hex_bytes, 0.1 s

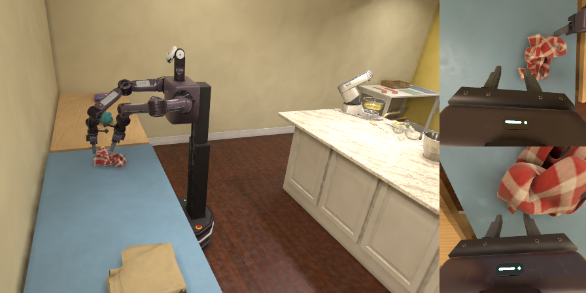R -795 992 1912, -3 100 -1, 38 0 -92, 46. L -599 859 1721, -38 92 7, -17 -15 97, 50. Base. Camera 1846, 3 42 91, 100 -8 0

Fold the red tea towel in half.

7FF8018508158127FF94280E8B18C28257577888BD800800800
